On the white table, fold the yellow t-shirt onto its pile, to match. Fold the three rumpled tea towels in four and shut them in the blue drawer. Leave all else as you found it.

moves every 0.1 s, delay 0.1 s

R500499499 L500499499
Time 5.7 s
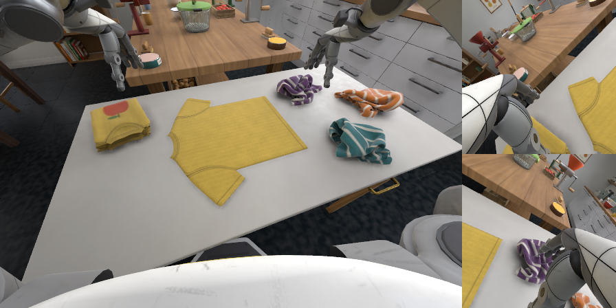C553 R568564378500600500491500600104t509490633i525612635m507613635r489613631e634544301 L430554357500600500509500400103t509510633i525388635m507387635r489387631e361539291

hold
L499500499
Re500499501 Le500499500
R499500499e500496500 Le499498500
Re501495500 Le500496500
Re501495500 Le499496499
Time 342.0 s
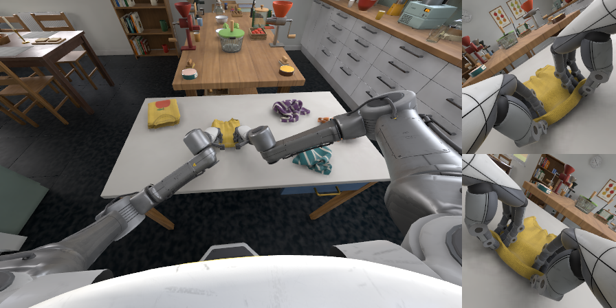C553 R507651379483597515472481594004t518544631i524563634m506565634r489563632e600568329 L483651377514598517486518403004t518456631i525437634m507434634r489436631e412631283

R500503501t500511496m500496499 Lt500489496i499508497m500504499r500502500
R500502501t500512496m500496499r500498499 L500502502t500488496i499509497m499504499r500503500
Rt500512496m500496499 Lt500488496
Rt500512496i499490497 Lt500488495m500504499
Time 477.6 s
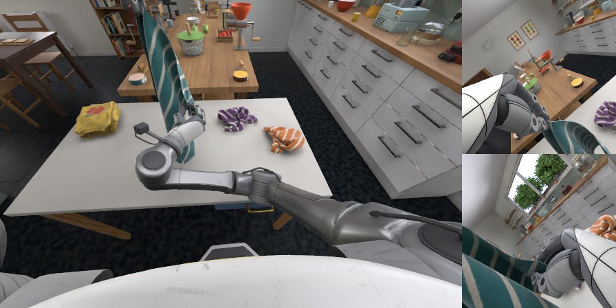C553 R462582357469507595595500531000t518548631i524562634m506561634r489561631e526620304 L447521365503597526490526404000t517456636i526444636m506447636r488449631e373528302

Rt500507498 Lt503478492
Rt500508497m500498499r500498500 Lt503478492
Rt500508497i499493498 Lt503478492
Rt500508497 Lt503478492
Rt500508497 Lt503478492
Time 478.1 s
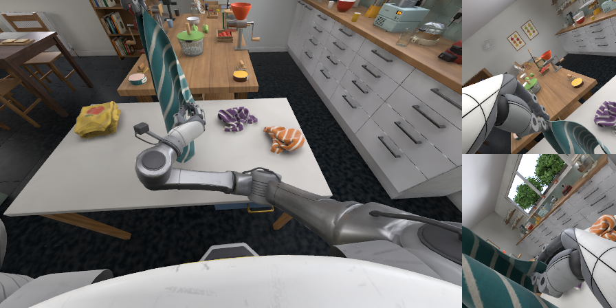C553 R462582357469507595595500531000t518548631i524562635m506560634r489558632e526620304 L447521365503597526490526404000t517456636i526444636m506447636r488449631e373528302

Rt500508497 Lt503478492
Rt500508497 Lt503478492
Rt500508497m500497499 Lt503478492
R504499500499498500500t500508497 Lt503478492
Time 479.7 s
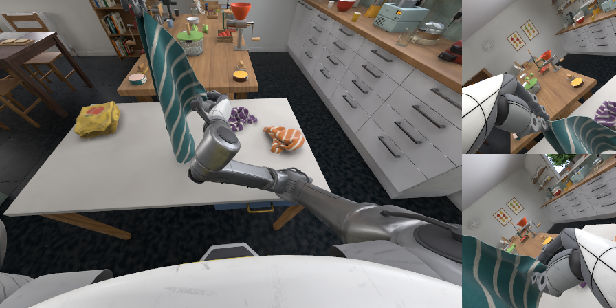C553 R476574358429526565567499574000t518548632i524562635m507560634r489557631e556623308 L447522366502597526490526404000t517456636i526444636m506447636r488449631e373528302

R519486504496489491500t500509496e525485515 L501500498500501500500t503478492
R519485505496489491500t500509496 L501500499t503478492
R520485505496489491500t500509496 L501500499500501500500t503479492
R519484505497488491500t500509496 Lt503479492
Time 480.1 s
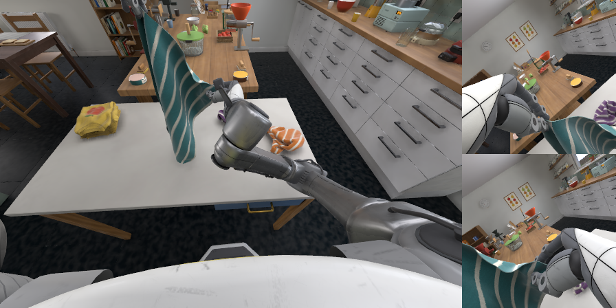C553 R483570360424537552555496583000t518548632i524562635m507560634r489557631e563619313 L447522365503597526488526404000t517456636i526444636m506447636r488449631e372529302

R518484504497488491500t500509497 L502499498500501500500t503478492
R517484504496489491500t500509497e529472517 L502500499t503478492
R516483504497491490500t500509496e530466519 L501500499499501500500t503479492
R516482504498492488500t500509496 L500500499t503478492
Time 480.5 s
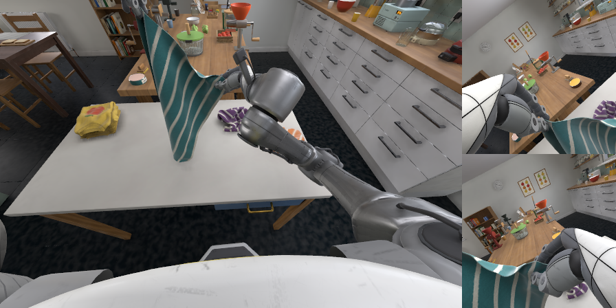C553 R490564361422550536539495592000t518548632i524562635m507560634r489557631e574609320 L447522365503597526487526404000t517456636i526444636m506447636r488449631e372529301

R515481503499493487500t500509496 L500500499499501499500t503478492
R513480503499494486500t500509496 L500500498499502499500t503478492
R513480503499494486500t500509497 L500500498498502499500t503479492
R512479504499494486500t500509497e516461513 L501501499t503479492
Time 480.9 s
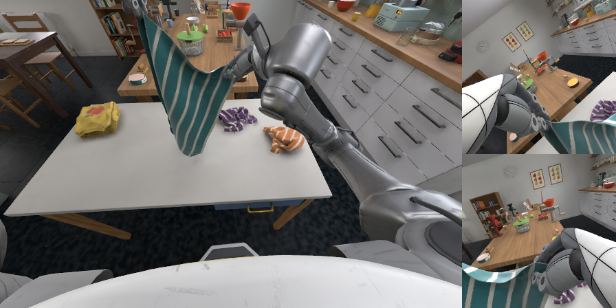C553 R497556363431567526526490596000t518548632i524562635m507560634r489557631e582591328 L446523365505597524485524404000t517456636i526444636m506447636r488449631e371529301

R512478504499493486500t500509497e523453511 L501501499498501500500t503478492
R512478503500493486500t500509496e526449508 L501500499t503478492
R511478502500494487500t500509496e524449505 L501500499499501499500t503479492
R508477502499494487500t500509496e517449504 L501500498499501499500t503479492
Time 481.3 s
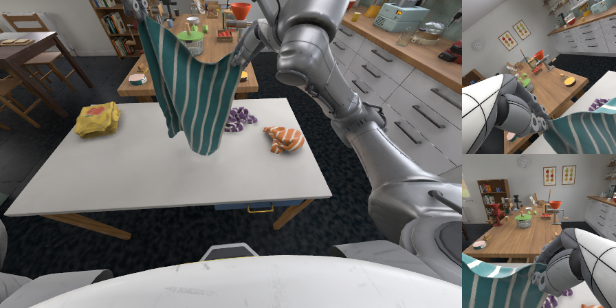C553 R502548365444581519514487598000t518548632i524562635m507560634r489557631e592570332 L447524365505598521484522404000t517456636i526444636m506447636r488449631e371530301

R506477502499495486500t500509496e515449502 L500501498498501499500t503478492
R505478502500496486500t500509496e511448500 L499501499498501499500t503478492
R504477501501496486500t500509497e507449498 L500500499499501498500t503479492
R504477501502497485500t500509497e504451497 L500500499499501498500t503479492
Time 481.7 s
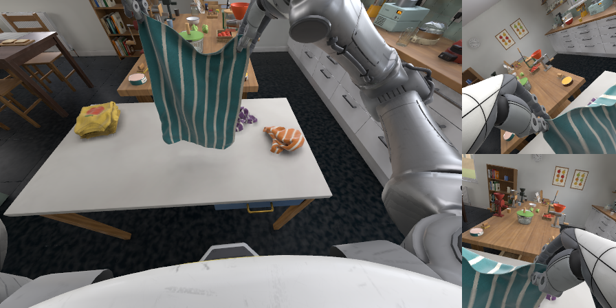C553 R505539366461591515505486599000t518548632i524562635m507560634r489557631e597547332 L446524365508598518483519403000t517456636i526444636m506447636r488449631e371530301

R503476501502497485500t500509497e499452496 L500501499498501499500t503478492
R502478500502497486500t500509496i499491497e496456495 L500501499498501499500t503479492
R501480500501497488500t500509496m500497499e497459493 L500501499499501498500t503479492
R501483500501498490500t500509496e497466493 Lt503479492
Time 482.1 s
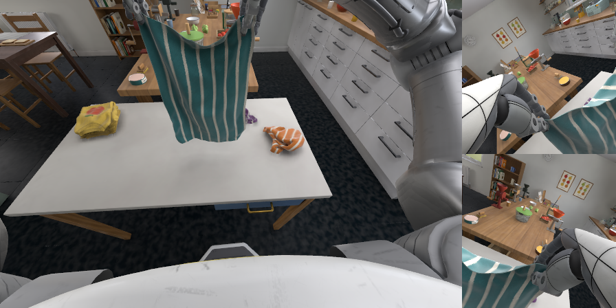C553 R507530367480597516497483599000t518548632i525562635m507560634r489557631e596527330 L447525365510598516482518403000t517456636i526444636m506447636r488449631e371531301

R501486500501499492500t500509496e496476495 L500500498499501499500t503479492
R501491499501499495500t500509496e497488498 L501500499t503478492
Rt500509496e499495499 Lt503478492
Rt500509497 Lt503479492
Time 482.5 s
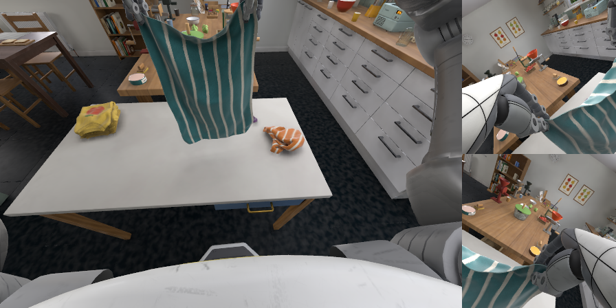C553 R507526367490598516493483598000t518548632i525561635m507560634r489557631e595520328 L446525365512598515481517403000t517456636i526444636m506447636r488449631e371532301

Rt500509497 Lt503478492
Rt500509496 Lt503478492
Rt500509496r500499500 Lt503478492
Rt500509496 Lt503479492
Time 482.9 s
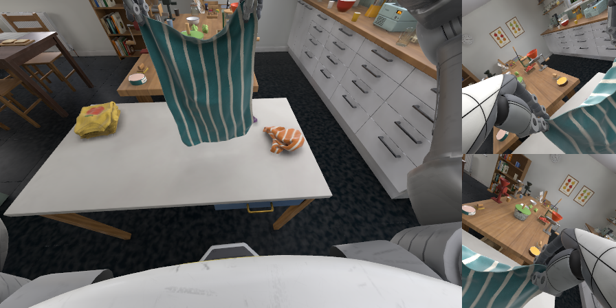C553 R507526367490598516493483598000t518548632i525562635m507560634r489557631e595519328 L446526366512598515481517403000t517456636i526444636m506447636r488449631e370532301

Rt500510496 Lt503479492
Rt500510496 L501499498t503479492
Rt500509496 Lt503479492
Rt500509496 Lt503478492
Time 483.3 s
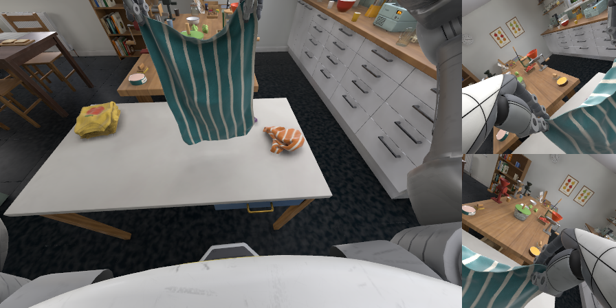C553 R507526367490598516493483598000t518548632i525561635m507559634r489556631e595519328 L447526365512598515481517403000t517456636i526444636m506447636r488449631e370532301

Rt500510496 Lt503478492
Rt500510497 Lt503479492
Rt500510497 Lt503479492
Rt500510496 Lt503478492
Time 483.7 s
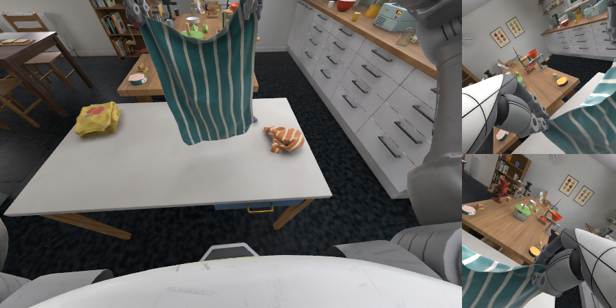C553 R507526367490598516493483598000t518548632i525561635m507559634r489556631e595519328 L447526365512598515481517403000t517456636i526444636m506447636r488449631e370532301

Rt500510496i498490497m499496499 Lt503478492
Rt500510496 Lt503479492
Rt500510496 Lt503479492
Rt500511496r500499500 Lt503478492
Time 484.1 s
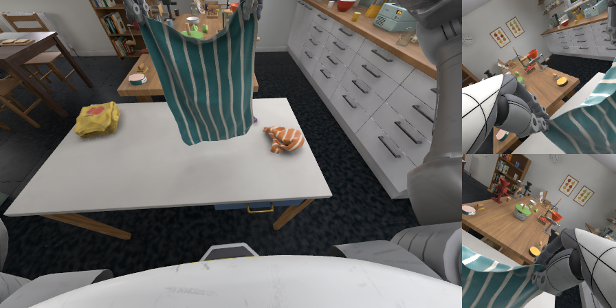C553 R507526367490598516493483598000t518548632i525561635m506559635r489556631e595519328 L447525365512598515481517403000t517456636i526444636m506447636r488449631e370532301

Rt501511495m500496498 Lt503479492
Rt501511495 Lt503479492
Rt501511495i499490496 Lt503479492
Rt501511496 Lt503478492
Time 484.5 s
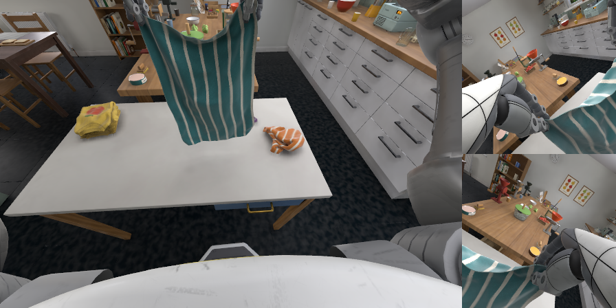C553 R507526367490598516493483598000t518548632i525561635m506558634r489555631e595519328 L447526365512598515481517403000t517456636i526444636m506447636r488449631e370532301

Rt501511496 Lt503478492
Rt501511496 Lt503479492
Rt501511496 Lt503479492
Rt501511496 Lt503478492
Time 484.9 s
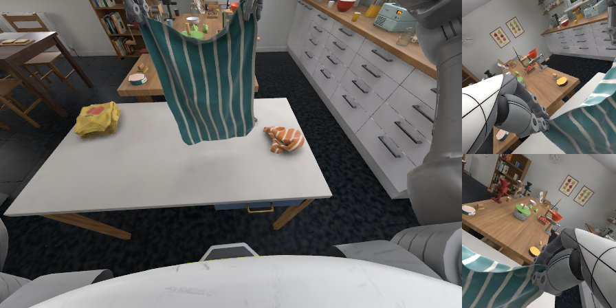C553 R507526367490598516493483598000t518548632i525561635m506558634r489555631e595519328 L447526365512598515481517403000t517456636i526444636m506447636r488449631e370532301

Rt501511496 Lt503478492
Rt501511496 Lt503479492
Rt501511496 Lt503479492
Rt501511496 Lt503478492
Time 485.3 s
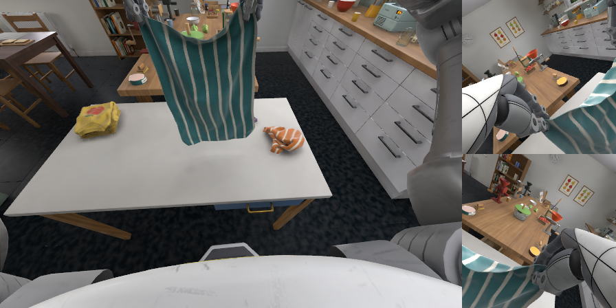C553 R507526367490598516493483598000t518548633i525561635m506558634r489555631e595519328 L447526365512598515481517403000t517456636i526444636m506447636r488449631e370532301

Rt501511495 Lt503478492
Rt501511495r500499500 Lt503479492
Rt501511495 Lt503479492
Rt501511496 Lt503478492
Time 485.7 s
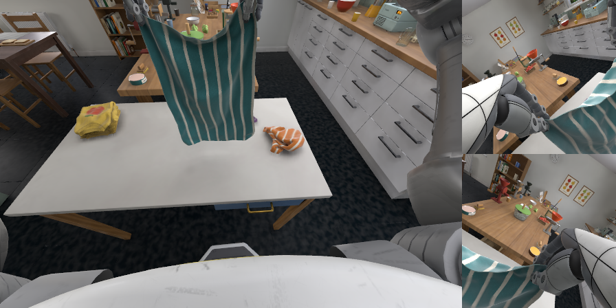C553 R507526367490598516493483598000t518548632i525561635m506558634r489555631e595519328 L447526365512598515481517403000t517456636i526444636m506447636r488449631e370532301

Rt501511496 Lt503479492
Rt501511496 Lt503479492
Rt501511496 Lt503479492
Rt501511496 Lt503478492
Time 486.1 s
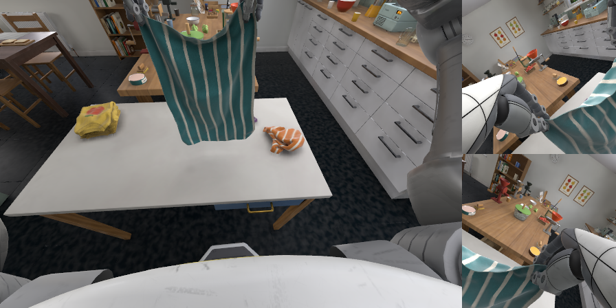C553 R507526367490598516493483598000t518548633i526561635m506558634r489554631e595519328 L447526365512598515481517403000t517456636i526444636m506447636r488449631e370532301

Rt501511496 Lt503478492
Rt501511495 Lt503479492
Rt501511495 Lt503479492
Rt501511495 Lt503478492
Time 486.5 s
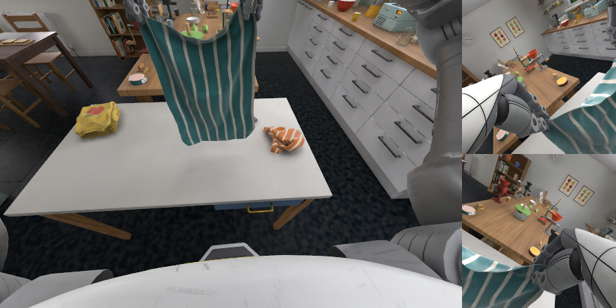C553 R507526367490598516493483598000t518549633i526561635m506558634r489554631e595519328 L447526365512598515481517403000t517456636i526444636m506447636r488449631e370532301

Rt501511496 Lt503478492
Rt501511496 Lt503479492
Rt501511496 Lt503479492
Rt501511496 Lt503478492
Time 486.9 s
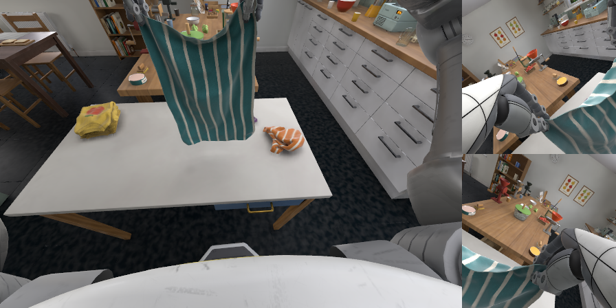C553 R507526367490598516493483598000t518549633i526561635m506558634r489554631e595519328 L447526365512598515481517403000t517456636i526444636m506447636r488449631e370532301

Rt501511495 Lt503478492
Rt501511495 Lt503479492
Rt501511495 Lt503479492
Rt501511496 Lt503478492
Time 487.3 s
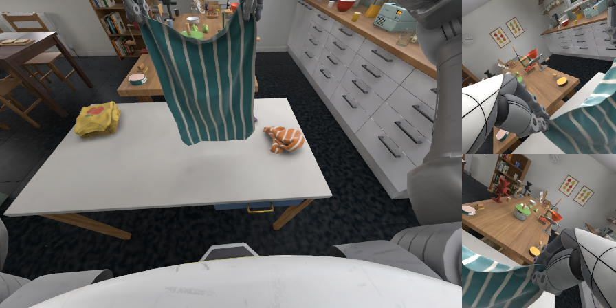C553 R507526367490598516493483598000t518548632i526561635m506558634r489554631e595519328 L447526365512598515481517403000t517456636i526444636m506447636r488449631e370532301

Rt501511496 Lt503479492
Rt501511496 Lt503479492
Rt501511496 Lt503479492
Rt501511496 Lt503478492 B500501500
Rt501511495 Lt503478492 B500510499
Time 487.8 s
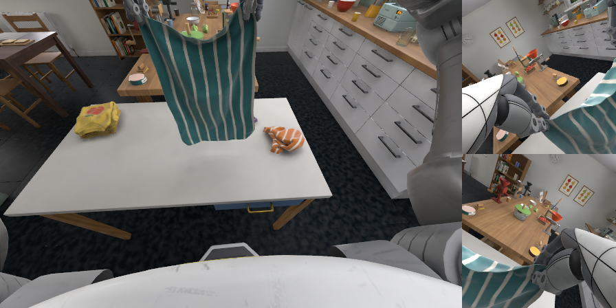C553 R507526367490598516493483598000t518549633i526561635m506558634r489554631e595519328 L447525365512598515481517403000t517456636i526444636m506447636r488449631e370532301

Rt501511495 Lt503479492 B499524498
Rt501511495 Lt503478492 B498539497
Rt501511496 Lt503478492 B498549497
Rt501511496 Lt503478492 B498554496
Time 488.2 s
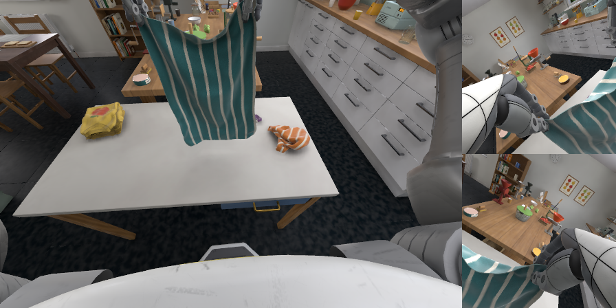C553 R507526367489598516493483598000t518548632i526561635m506558634r489554631e595519328 L446525365511598515481517403000t517456636i526444636m506447636r488449631e371532300

Rt501511496 Lt503479492 B499552496
Rt501511496 Lt503479492 B499544497
Rt501511495 Lt503478492 B499531498
Rt501511495 Lt503479492 B499515499
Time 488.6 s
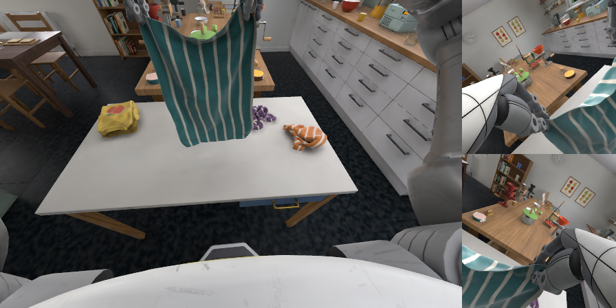C553 R508526367490598516493483598000t518549633i526561635m506558634r489554631e598520328 L447526365512598515481517403000t517456636i526444636m506447636r488449631e373532301

Rt501511495 Lt503479492
Rt501511496 Lt503479492
Rt501511496 Lt503479492
Rt501511496 Lt503478492
